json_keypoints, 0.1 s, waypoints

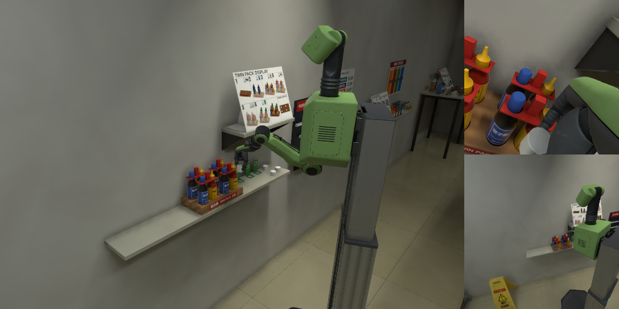R 421 -289 195, 9 4 -99, 76 -65 4, 17, tips 15 24 124, 15 67 125, 7 45 63, -11 43 56. Base. Camera 81 1209 844, 23 -91 -36, -97 -25 2
{"arm": {"points": [409.8, -293.9, 314.1, 406.9, -276.6, 194.0, 435.2, -300.7, 195.6], "thumb": [15.5, 23.8, 124.1], "index": [15.5, 66.8, 125.2], "middle": [6.5, 45.2, 63.1], "ring": [-10.7, 42.7, 55.9]}, "base": [0.0, 0.0, 0.000]}

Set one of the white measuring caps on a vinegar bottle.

{"arm": {"points": [451.7, -263.6, 330.0, 454.9, -253.4, 210.0, 473.9, -264.3, 211.6], "thumb": [16.2, 37.1, 121.2], "index": [16.9, 54.5, 122.6], "middle": [6.6, 44.4, 63.6], "ring": [-10.7, 42.8, 55.9]}, "base": [-0.3, 0.0, 0.000]}
